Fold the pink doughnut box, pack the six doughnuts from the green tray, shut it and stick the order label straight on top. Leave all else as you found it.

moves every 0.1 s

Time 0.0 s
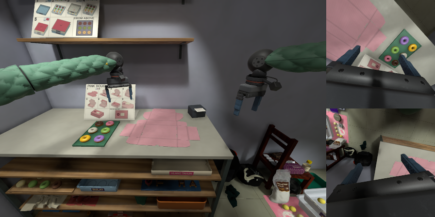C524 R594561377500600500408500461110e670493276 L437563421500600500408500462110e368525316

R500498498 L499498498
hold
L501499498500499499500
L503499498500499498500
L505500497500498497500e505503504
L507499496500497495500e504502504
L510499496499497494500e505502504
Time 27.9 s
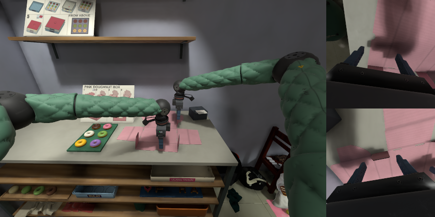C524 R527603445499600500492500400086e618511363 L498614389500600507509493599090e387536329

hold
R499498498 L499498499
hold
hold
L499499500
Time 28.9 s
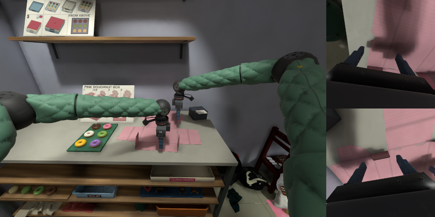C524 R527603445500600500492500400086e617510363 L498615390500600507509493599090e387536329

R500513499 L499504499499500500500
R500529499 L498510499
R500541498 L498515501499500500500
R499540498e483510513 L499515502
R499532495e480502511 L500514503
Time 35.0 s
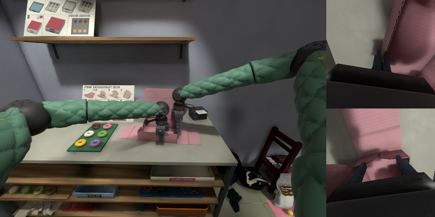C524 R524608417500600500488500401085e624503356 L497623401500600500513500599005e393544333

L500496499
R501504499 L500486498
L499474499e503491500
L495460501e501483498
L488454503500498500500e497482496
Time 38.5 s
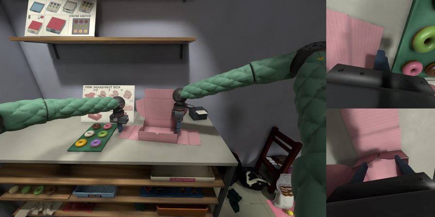C524 R524609417500600500488500401079e624503356 L425625428493600501401493512000e368541320

L505484498
L508479497500500494500
L512476497499500487500
L516478497498500482500e494515498
L518482497497500480500e496518500
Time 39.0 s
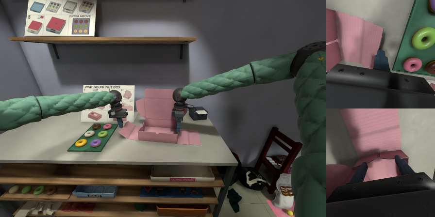C524 R524609417500600500488500401079e624503357 L430614428509600499401510512000e365541318

L519488497497500479500
L520494497498500478500
L519502497498500476500
L518507497497500473500
L513512497497500476500e498545500
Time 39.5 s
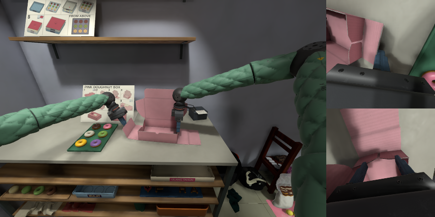C524 R524609417500600500488500401079e624503356 L439614427548587494413548511000e360556315

L510518497498500482500
L509522497499500490500
L509523497
L508510498
L507496498
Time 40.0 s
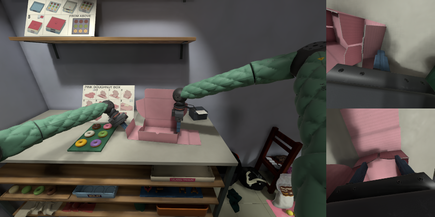C524 R525609417500600500488500401079e625503356 L443622426558581492420559510000e359568314

L507484498
L508478497e506492505
L511474497500500499500e508491507
L512473497500500497500e507492506
L514473497500500496500e507497505
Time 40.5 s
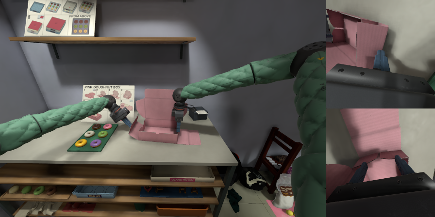C524 R524608417500600500488500401079e624503356 L448611425560580492421560510000e360562315

L514477497500500496500e508502506
Re493504508 L510485498500500497500e508502506
hold
L500498499
hold
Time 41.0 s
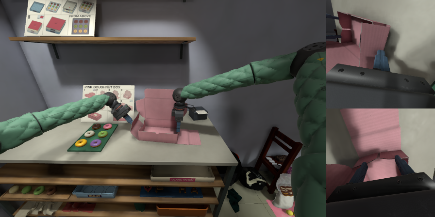C524 R524609417500600500488500401079e625504356 L451607425562578492423563510000e360561315

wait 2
L500498498500500500540
L500498498500500500540
L499499499500500500540
L499499499500500500538
hold
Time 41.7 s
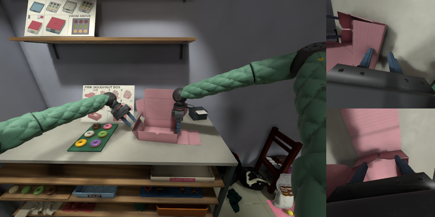C524 R524609417500600500488500401079e625504357 L451607425562578492423563510048e360561315

hold
L504499499500500498500
L511500500499500495500
L518502501499500495500
R501504500 L523502502
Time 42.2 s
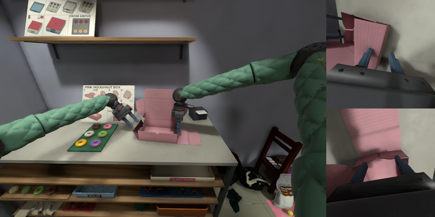C524 R524609417500600500488500401079e625504357 L455607425566575491426566509048e362564316

L525500503501500501500
L523500504501499504500e521496515
L521501504501499509500e524486517
L518502504502500515500e526478517
L515503502503500520500e530471519
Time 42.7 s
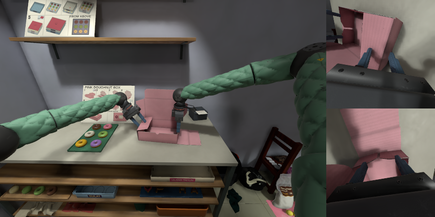C524 R524609417499600500488500401079e625504357 L466609428557582493419558510048e370559322

L511506501503500525500e533464517
L506508501504500528500
L503510500504500528500
L501511500509499525500
L499512500517498521500
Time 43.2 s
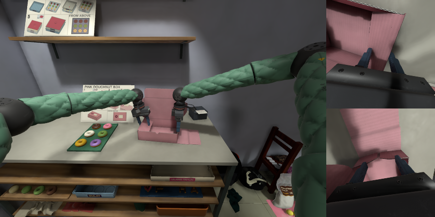C524 R524608417499600500488500401079e624504356 L469613429516599500402516513049e384539328

L496510500525498514500e498476495
L494506500529498505500e483481488
L492504500531499499500
L492503499531500496500
L494502499524501496500
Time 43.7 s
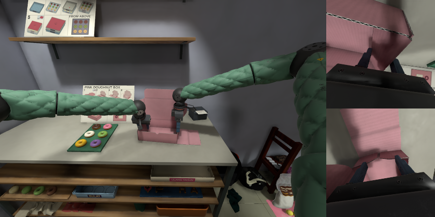C524 R524609417499600500488500401079e624504357 L467618429505588548401500512049e375530322

hold
L499499499
hold
hold
hold
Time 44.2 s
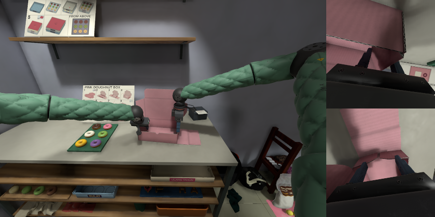C524 R524609417499600500488500401079e624504357 L466618429507582557401500513048e372530320

L498499499501500500460
L496500499501500500460
L495500499500500500460
L494500500500500501477
L498500499
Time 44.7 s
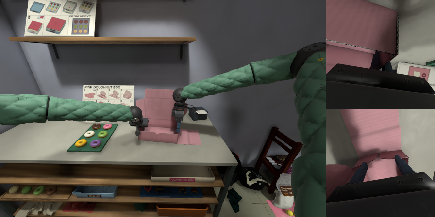C524 R524609417500600500488500401079e625504357 L465619429507582557401500513005e371531319

L498500499500500500500e504503503
L498501499
hold
L498501499
hold
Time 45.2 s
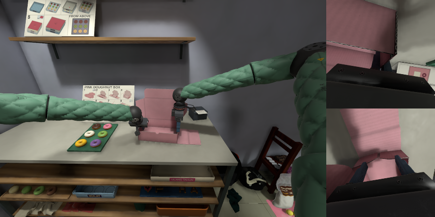C524 R524609417499600500488500401079e624504357 L464619430507582557401500513005e371530319

hold
L498504499500499500509
L498508499
L498511499
L498513499500499500509
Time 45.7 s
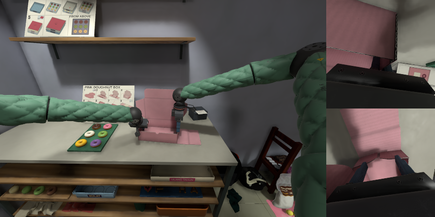C524 R524609418499600500488500401079e624504357 L464620430507581558401500513006e371531320

L498513499
L498512500
L498511500
L498510500501500500500
hold
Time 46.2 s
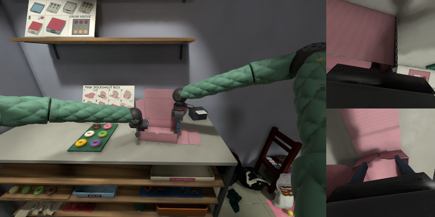C524 R524609418499600500488500401079e624504358 L464622430507583555401500513007e371532321

hold
L499510501
L499511501
L499512501
L499513501
hold
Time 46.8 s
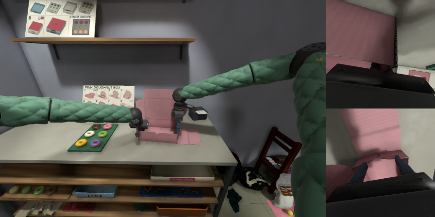C524 R524609418499600500488500401079e624504358 L464622430507583555401500513007e371533321

hold
hold
L499508501503500500490
L499505501e502507503
L499503502e501506502
L499501502e501506502
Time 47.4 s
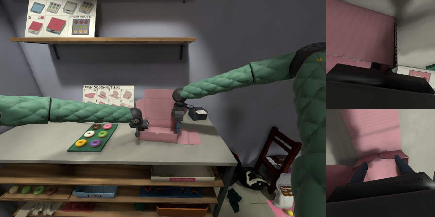C524 R524609418500600500488499401079e624504357 L464622429507584554401500513006e371532321

Le501506502
L499501501
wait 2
L499504501504499499509
L499507502504500499500
L499509502
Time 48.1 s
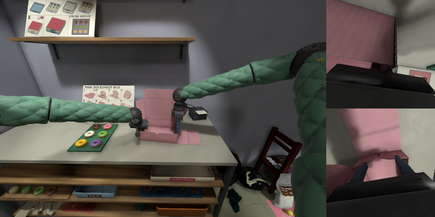C524 R524609418499600500488500401079e624504357 L464622429508584554401500514006e371532320

L498510502
hold
hold
hold
hold
hold
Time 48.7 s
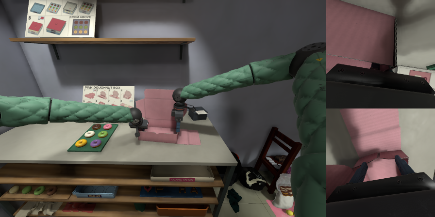C524 R524609418499600500488500401079e624504358 L464622430508584554401500514006e371533321

R501499499
R501492499501500501500
R501483499501500504500
R501476498502501508500
R502479497502501510500 L499510502
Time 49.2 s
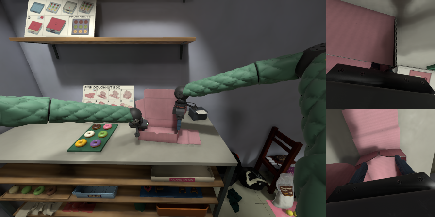C524 R525604418494600501487500401079e629505354 L464622430508584554401501514006e371533320

R503485497501501510500
R501492498500501506500
hold
hold
hold
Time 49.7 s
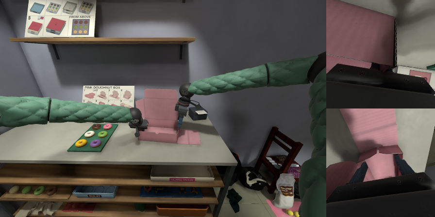C524 R525600417485599502486500401079e635508351 L464622430508583554401501514006e370533320

hold
hold
R501499499 L499510502503500500500
R501499500
hold
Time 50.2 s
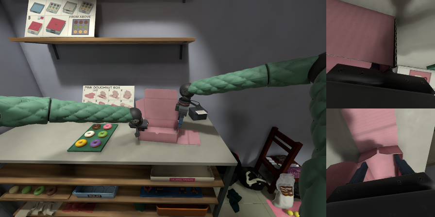C524 R526600417485599502486500401079e635508351 L464622430508583554401500514006e371533321

hold
hold
L498511502504500500509
L499509502503500500490
L499505502
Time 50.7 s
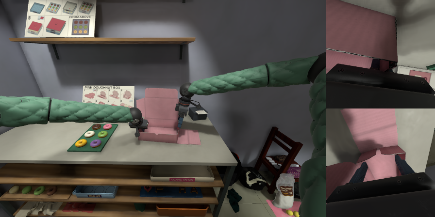C524 R526600417485599502486500401079e635508351 L464622430508584554401500514006e371533321

L500503502
L500500501
L500499500e502504502
Le503505503
hold
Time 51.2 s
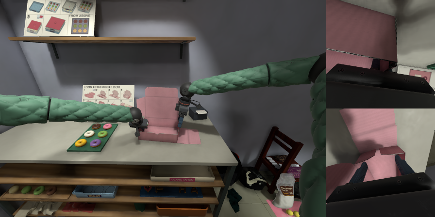C524 R526600417485599502486500401079e636508349 L464622429508583555401500514006e371532319

hold
L500500499
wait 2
L499503499502500500509
L499506499
L499509499
L499511499
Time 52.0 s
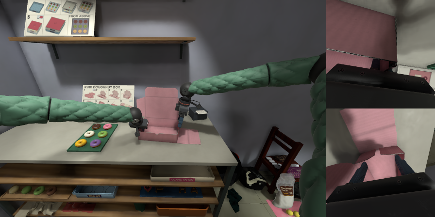C524 R526600417485599502486500401079e636508350 L464622430507583555401500514006e371532320

L499513499
L499514499
L499515499504500499509
L499516499
hold
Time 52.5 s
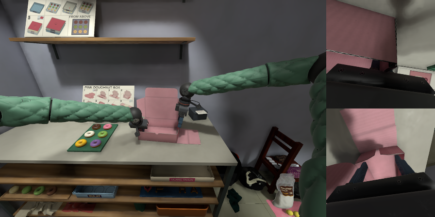C524 R526600417485599502486500401079e635508350 L464623430508584553401500514007e371533321

R499499499
hold
hold
hold
R499503501500499496515
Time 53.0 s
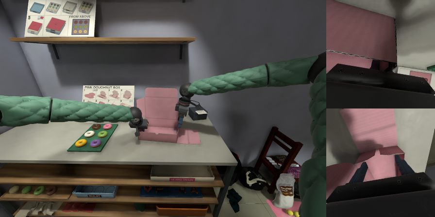C524 R525600417485599502486500401079e635508351 L464623430508585553401500514006e371533321

R498509503499498491500
R496515505499498489500
R496518504499499490500
R498514502
R500509500500500497500 L499514500506500500500
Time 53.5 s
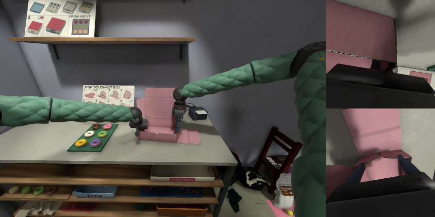C524 R524608419499600500488500401094e624504357 L464623430508585553401500513006e372533321

hold
R500503499
hold
hold
hold
R500504499500500500486
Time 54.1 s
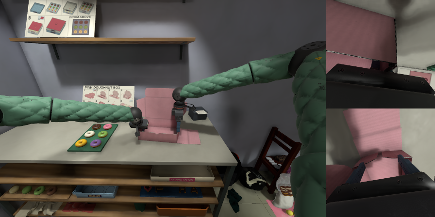C524 R524608420500600500488500401093e623503358 L464623430507585553401500514006e372533321

R500506498
R500507498
hold
hold
R500505498
hold
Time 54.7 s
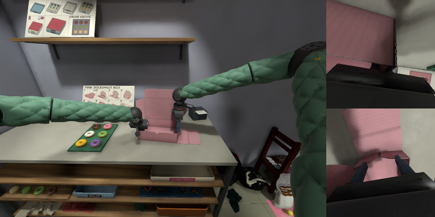C524 R524609420500600500488500401079e623504358 L464623430507585553401500514006e372533321

hold
R500497498500500500460 L499510500506500499490
R502490498500501500460 L499507500e499508501
R509483497501507500460 L499504500
R518479494501515500460 L499503500
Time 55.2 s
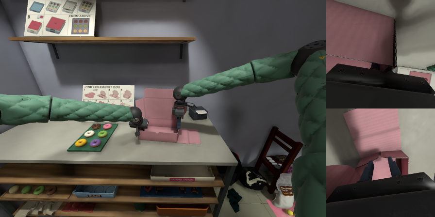C524 R526606419500600500485500401038e625502355 L464622429507585553401500514006e372531320

R528482491501524499462 L499502500
R535489490501530499500
R539496491501534499500e525506483
R540500492501534498500e525509484
R541503492501534498500e522509485
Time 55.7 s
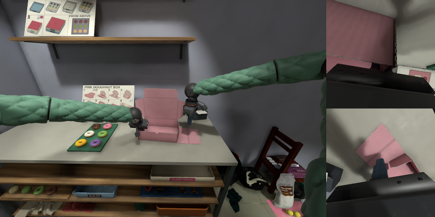C524 R544601415502600501437502422000e639503344 L464622430507583555401500513006e371532320

R539505492501533498500e520509486
R539509493501534498500
R536511495501533498500
R529515496501533498500
R521518496501534498500
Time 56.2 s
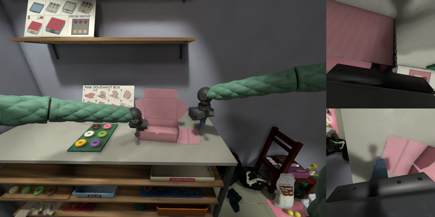C524 R562607412505600501405505471000e650509335 L464622430507583555401500513006e371532320

R510518497501533498500
R503514498501531499500
R500508499501520499500
hold
R499499499500501500500
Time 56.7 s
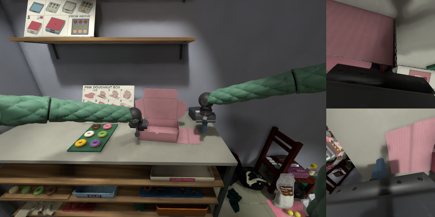C524 R565614412507600499401507512000e649508336 L464622429507584554401500513006e371532320

hold
hold
R500498499
hold
hold
R499497498
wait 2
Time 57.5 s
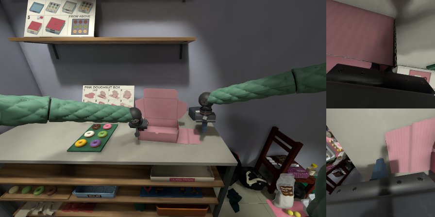C524 R565613412507600499401507512000e649508336 L464622430507584555401500513006e371532320

R500499499
hold
R493500501505500502500
R480501505513498504500
R465503508518497506500
R453504511521497507500
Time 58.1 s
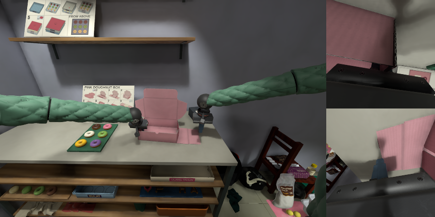C524 R557615414502599514401500511000e648507337 L463622430507583555401500513006e370532320

R448505513521497508500
R447506513522497508500e474499526
R453505512519497507500
R461503509514498506500
R469502506509498504500 L500504501
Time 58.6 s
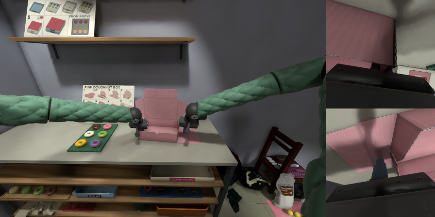C524 R534618421490589545401487504000e638506347 L464622429507584554401500513006e371532320

R474500503
R478499502
R478498501
R483499500
hold
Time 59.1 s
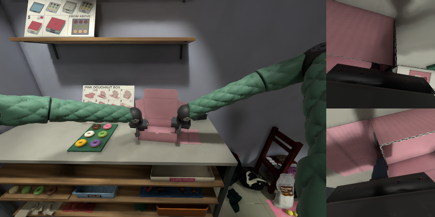C524 R523618422488587548401485503000e628503354 L464622430507584554401500513006e371532320

hold
R500498499
R503498499
R510497498
R520496496498501499500
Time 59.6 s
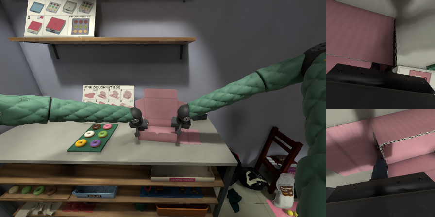C524 R524618422488587548401485503000e630504353 L464622429507584554401500513006e371532320

R528496495493501498500
R535495493489501496500
R544494491486502495500
R548493489485502494500
R551492487485502494500
